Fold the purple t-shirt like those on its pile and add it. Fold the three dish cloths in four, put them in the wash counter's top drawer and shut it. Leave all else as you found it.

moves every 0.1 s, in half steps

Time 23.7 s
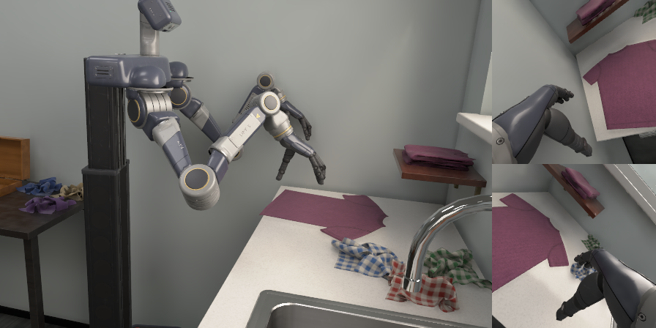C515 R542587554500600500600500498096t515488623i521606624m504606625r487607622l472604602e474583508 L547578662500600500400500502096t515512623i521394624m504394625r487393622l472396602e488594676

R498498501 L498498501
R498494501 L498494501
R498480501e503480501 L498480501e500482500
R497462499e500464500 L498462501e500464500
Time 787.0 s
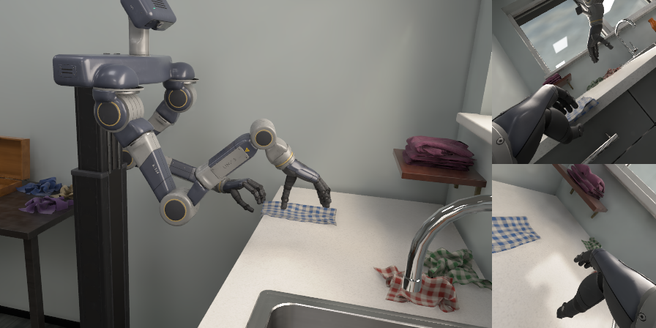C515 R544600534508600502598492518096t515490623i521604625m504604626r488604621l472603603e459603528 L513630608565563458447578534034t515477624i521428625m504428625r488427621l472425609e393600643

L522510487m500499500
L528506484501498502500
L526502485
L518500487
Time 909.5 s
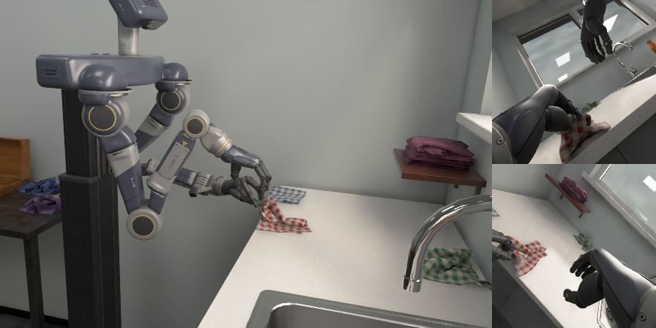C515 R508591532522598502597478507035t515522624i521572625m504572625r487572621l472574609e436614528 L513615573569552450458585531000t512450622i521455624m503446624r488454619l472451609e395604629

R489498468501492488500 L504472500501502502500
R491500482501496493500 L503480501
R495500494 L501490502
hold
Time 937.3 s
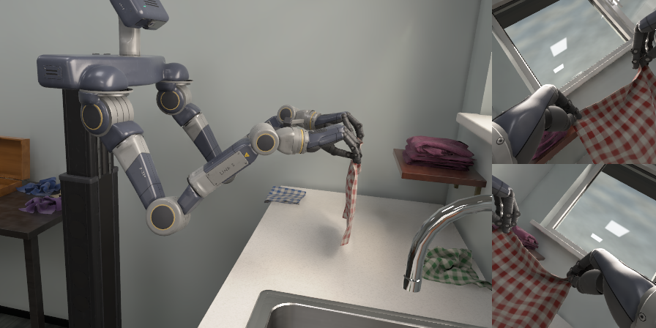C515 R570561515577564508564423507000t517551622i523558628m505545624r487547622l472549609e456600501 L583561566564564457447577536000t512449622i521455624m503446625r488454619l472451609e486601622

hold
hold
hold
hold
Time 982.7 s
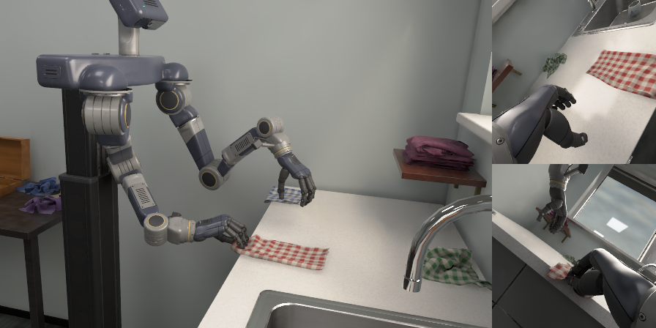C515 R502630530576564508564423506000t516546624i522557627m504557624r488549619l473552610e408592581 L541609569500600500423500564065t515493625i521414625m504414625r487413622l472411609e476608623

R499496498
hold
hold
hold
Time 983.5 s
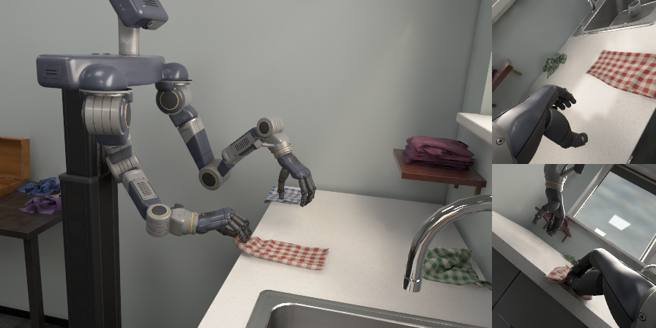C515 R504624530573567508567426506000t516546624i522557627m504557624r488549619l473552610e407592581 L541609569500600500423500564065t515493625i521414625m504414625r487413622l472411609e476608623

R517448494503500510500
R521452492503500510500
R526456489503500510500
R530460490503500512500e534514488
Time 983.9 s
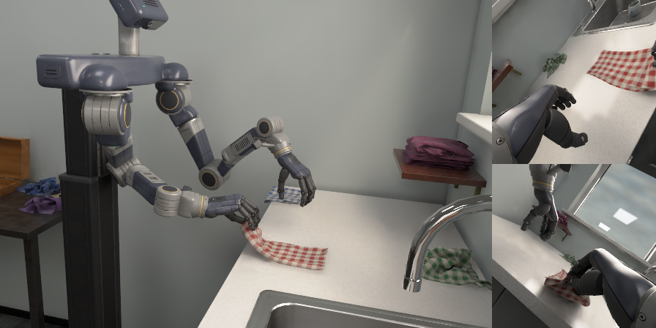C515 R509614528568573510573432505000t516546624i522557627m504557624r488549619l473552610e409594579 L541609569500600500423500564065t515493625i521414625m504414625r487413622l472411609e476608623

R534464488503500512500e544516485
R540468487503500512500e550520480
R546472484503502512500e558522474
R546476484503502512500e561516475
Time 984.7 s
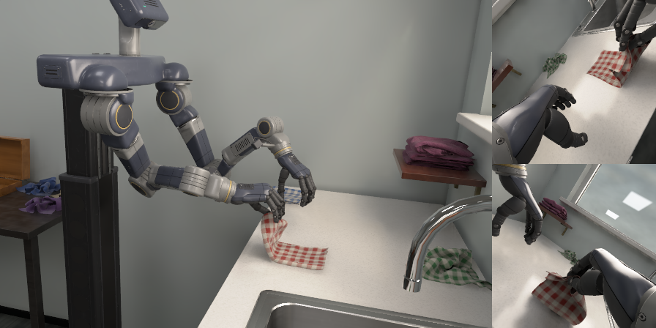C515 R523606523557581512581442502000t516546624i522557627m504557624r488549619l473552610e427599572 L541609569500600500423500564065t515493625i521414625m504414625r487413622l472411609e476608623

R498498501
hold
hold
Re492514484
Re475534463
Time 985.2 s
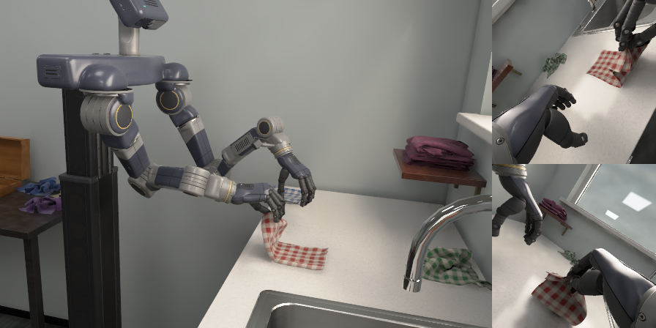C515 R524606524558581512581442502000t516546624i522557627m504557624r488549619l473552610e427600571 L541609569500600500423500564065t515493625i521414625m504414625r487413622l472411609e476608623

R497498499500500500500e463544447
Re462544441
Re463540438
Re466536434
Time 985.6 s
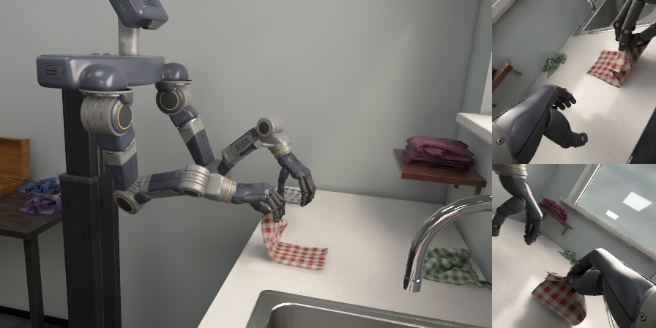C515 R523606524557581512581442502000t516546624i522557627m504557624r488549619l473552610e418609559 L541609569500600500423500564065t515493625i521414625m504414625r487413622l472411609e476608623

Re467530434
Re470526430
Re473522431
Re483514451
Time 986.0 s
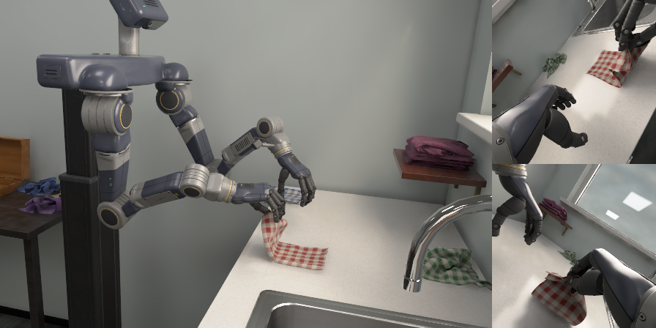C515 R524606524557581512581442502000t516546624i522557627m504557624r488549619l473552610e412615544 L541609569500600500423500564065t515493625i521414625m504414625r487413622l472411609e476608623

hold
hold
hold
hold
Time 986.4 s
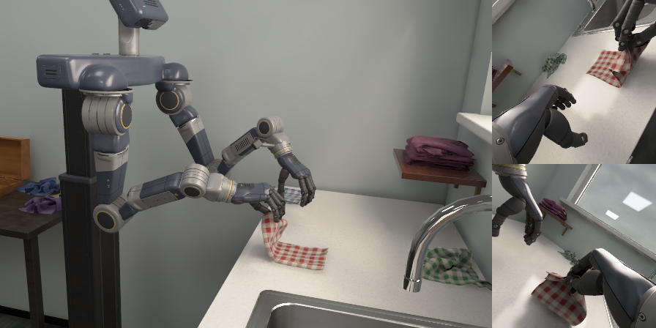C515 R524606524558581512581442502000t516546624i522557627m504557624r488549619l473552610e411616542 L541609569500600500423500564065t515493625i521414625m504414625r487413622l472411609e476608623

Re491506473
R496500500e486508453
Re487506455
hold
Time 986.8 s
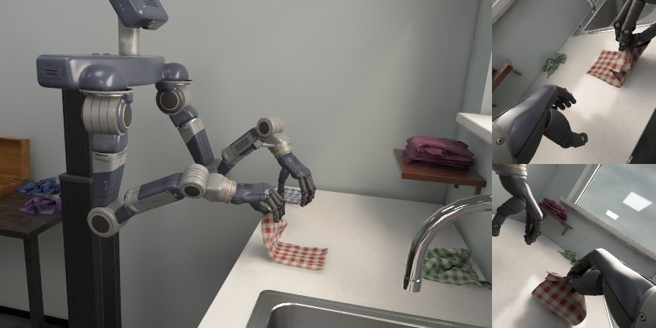C515 R523606523557581512581442502000t516546624i522557627m504557624r488549619l473552610e408617535 L541609569500600500423500564065t515493625i521414625m504414625r487413622l472411609e476608623

Re496502469
R498500501501500502500
R500498500500500504500
R502498499502500508500
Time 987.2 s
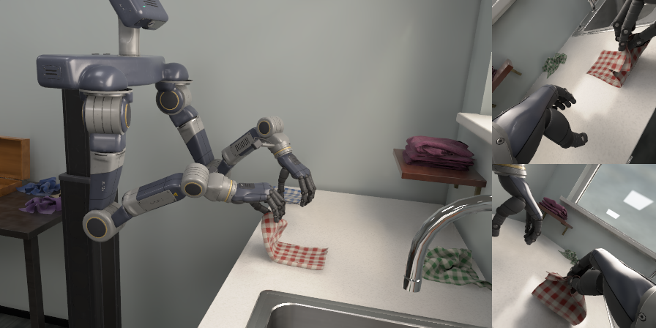C515 R524606523556582512582443502000t516546624i522557627m504557624r488549619l473552610e408618527 L541609569500600500423500564065t515493625i521414625m504414625r487413622l472411609e476608623

R504498498504498513500
R509498496504500518500e532480362
R513496496506500522500
R518494496507500523500
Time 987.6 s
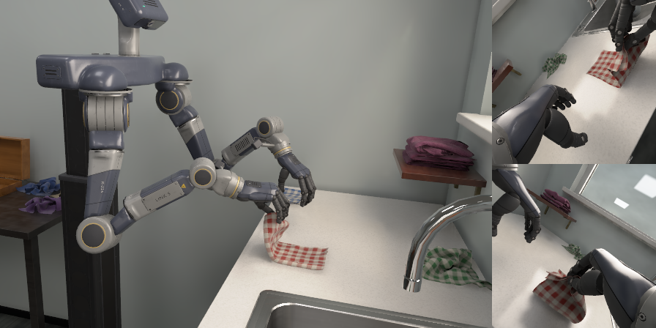C515 R525606523545588515589454500000t516547623i522558627m504557624r488549619l473552610e414614501 L541609569500600500423500564065t515493625i521414625m504414625r487413622l472411609e476608623

R518494496508500525500
R520496495506500526500
R522496494505500524500
R522496494508500525500
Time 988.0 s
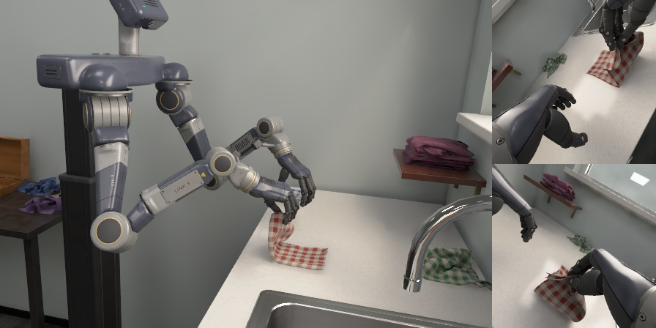C515 R530605522527594520596472499000t516547623i522558627m504557624r488549619l473552610e428606487 L541609569500600500423500564065t515493625i521414625m504414625r487413622l472411609e476608623

R522498494508500525500
R525500492506500526500
R527502491506500526500
R530504492505500524500
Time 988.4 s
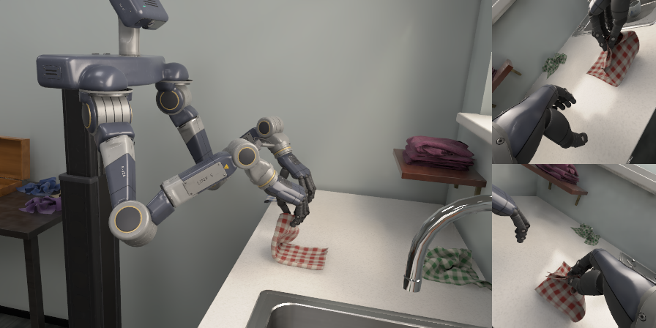C515 R535606520508596525600492498000t516547623i522558627m504557624r488549619l473552610e441597481 L541609569500600500423500564065t515493625i521414625m504414625r487413622l472411609e476608623

R531508491505500524500
R533510490506500526500
R532512489506500526500
R533514490507500523500
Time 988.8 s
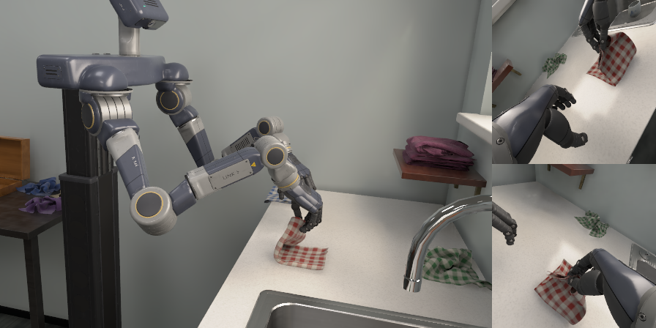C515 R542608518489595529599512498000t516547623i522558627m504557624r488549619l473552610e453588480 L541609569500600500423500564065t515493625i521414625m504414625r487413622l472411609e476608623

R533516490507502523500
R533522490505502524500
R533528490504500522500
R533532490506500522500
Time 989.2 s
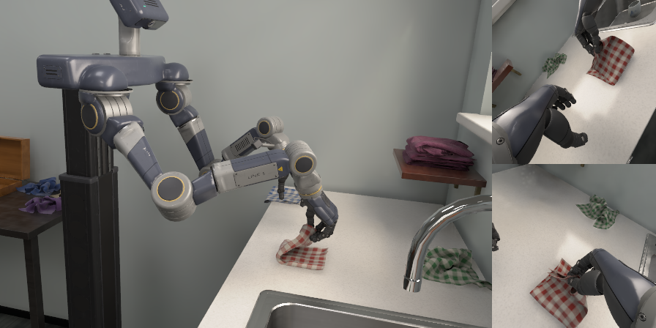C515 R549613516472590534595530499000t516547623i522558627m504557624r488549619l473552610e464580484 L541609569500600500423500564065t515493625i521414625m504414625r487413622l472411609e476608623

R530532490505500520500
R525530492503500516500
R519524493502502513500
R512516497502502508500
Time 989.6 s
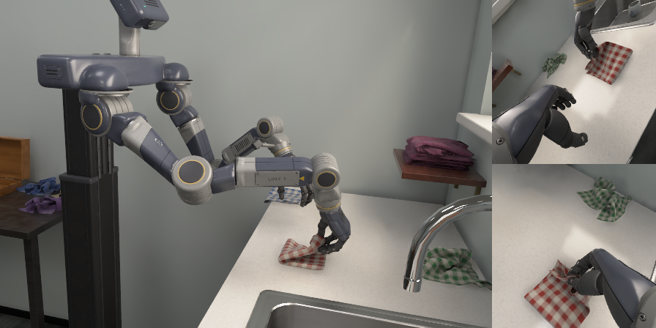C515 R555619514460584537590543500000t516547623i522558627m504557624r488549619l473552610e473572491 L541609569500600500423500564065t515493625i521414625m504414625r487413622l472411609e476608623

R504508498500500504500
R500504500
hold
hold
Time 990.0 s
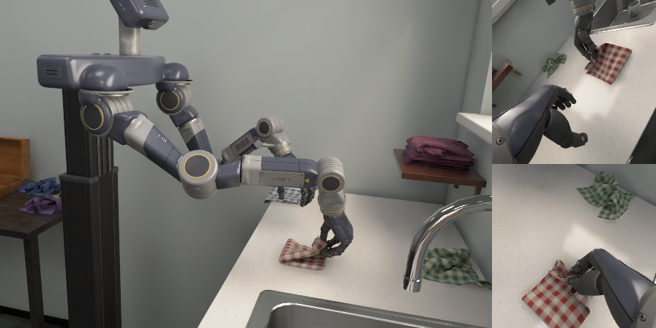C515 R556621514458583537589545500000t516547623i522558627m504557624r488549619l473552610e475570493 L541609569500600500423500564065t515493625i521414625m504414625r487413622l472411609e476608623

hold
R496502500501500502500
R498506501
R499508503501500502500
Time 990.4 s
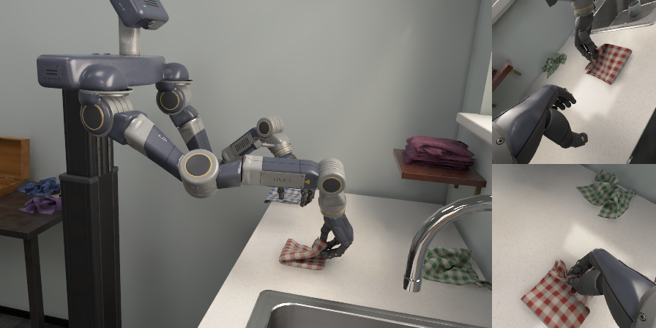C515 R556622514458582538589546501000t516547623i522558627m504557624r488549619l473552610e476570494 L541609569500600500423500564065t515493625i521414625m504414625r487413622l472411609e476608623

R496510502502502504500
R496510502
R496508502501500502500
hold
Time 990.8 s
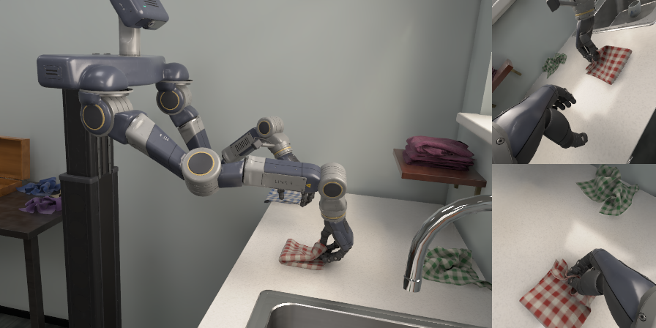C515 R556624514456581539588548500000t516547623i522558627m504557624r488549619l473552610e477569495 L541609569500600500423500564065t515493625i521414625m504414625r487413622l472411609e476608623

hold
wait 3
R495498503
hold
hold
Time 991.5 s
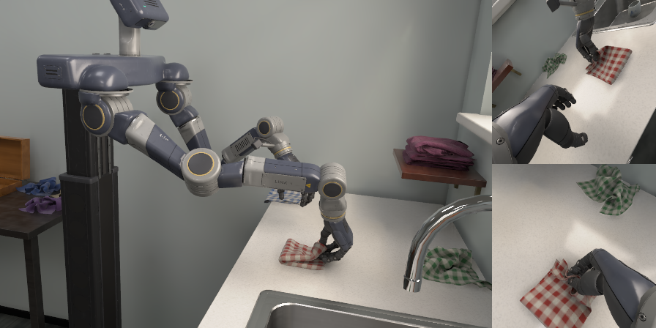C515 R555624514456581539588548500000t516547623i522558627m504557624r488549619l473552610e477570495 L541609569500600500423500564065t515493625i521414625m504414625r487413622l472411609e476608623

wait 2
Rt504530482i497476489m500492497r500501501l499502500
Rt501512493i498488494m500499499r499508502l499508500
Rt499489500i499503498m500506501r500509501l499511500
Rt499480501i499508498m500509501r500513501l500513500
Rt500478502i499509499m500509501r500510501
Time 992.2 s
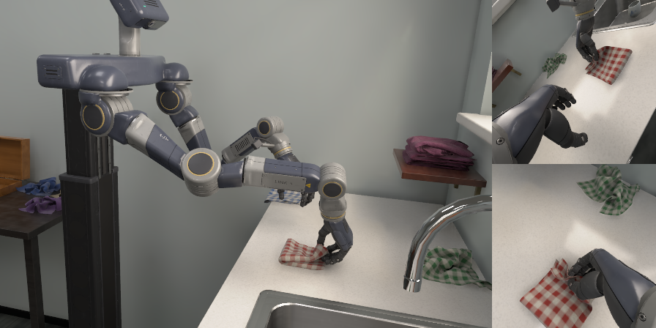C515 R556624514456581539588548500008t515539623i521560625m504562625r488559621l472563610e477570495 L541609569500600500423500564065t515493625i521414625m504414625r487413622l472411609e476608623

Rt500486501m500504500r500508501l501506500
Rt500496500i500502500m500501500
Rt500501500
R496498502498500501500
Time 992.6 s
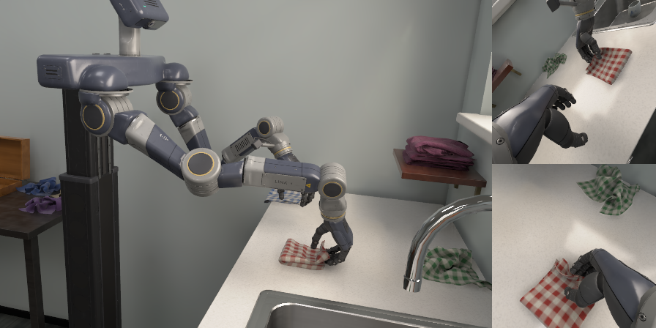C515 R556624514456581539588548500026t515526624i521567625m504567625r488567622l473569610e477569495 L541609569500600500423500564065t515493625i521414625m504414625r487413622l472411609e476608623

hold
hold
hold
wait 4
R498500501499500498500
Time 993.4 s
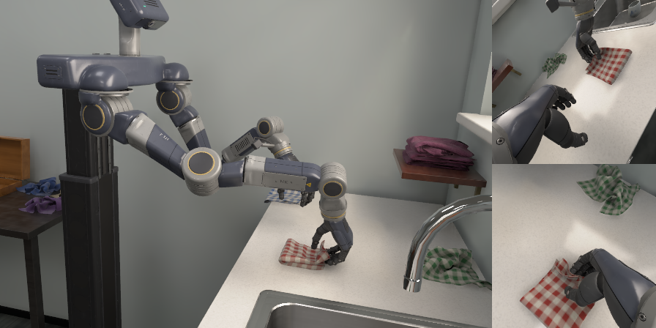C515 R556624514456581538588548500025t515527624i521567625m504567625r488567622l473569610e477569495 L541609569500600500423500564065t515493625i521414625m504414625r487413622l472411609e476608623

R498500501499500494500
R497498499497500490500
R499498498496500487500
R503498496496500482500e478520477
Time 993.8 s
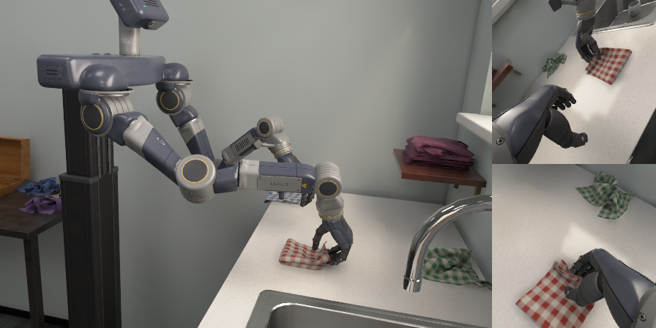C515 R557624514463586536592540499025t515527624i521567625m504567625r488567622l473569610e474573493 L541609569500600500423500564065t515493625i521414625m504414625r487413622l472411609e476608623

R505500497496500478500
R507500496494500474500
R509498496494500474500
R511496495494500474500
